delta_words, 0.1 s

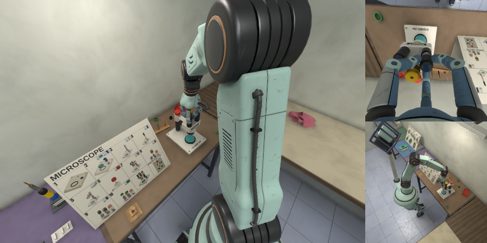R 36 493 509, 0 100 1, -95 1 -31, 24, tips 0 -19 146, 18 10 146, -17 10 146. Base. Camera 1543, 0 72 70, 100 0 0

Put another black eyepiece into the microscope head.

R down 5 tipaway 0 close 16t500508497i492494496m507495497
